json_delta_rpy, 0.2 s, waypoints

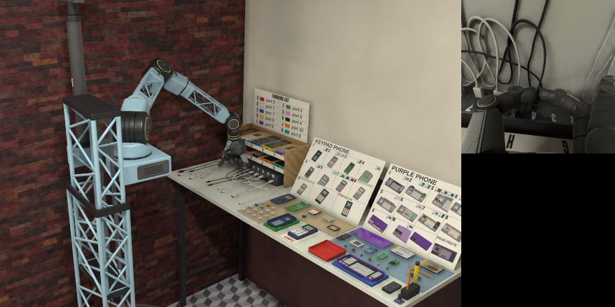R 792 255 27, 17 0 -98, -15 99 -2, 3, tips 0 -14 158, 30 120 161, 0 12 160, -30 124 157. Camera -784 -1840 1063, 55 76 -34, 81 -58 1

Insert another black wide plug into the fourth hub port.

{"arm": {"position": {"x": 4.4, "y": 1.9, "z": 1.4}, "rotation": {"roll": 0.1, "pitch": -0.1, "yaw": 0.0}, "thumb": {"thumb_x": 0.0, "thumb_y": 0.3, "thumb_z": -0.4}, "index": {"index_x": 0.0, "index_y": 3.6, "index_z": -3.5}, "middle": {"middle_x": 0.0, "middle_y": 0.3, "middle_z": 0.2}, "ring": {"ring_x": 0.0, "ring_y": 0.1, "ring_z": -0.1}}}
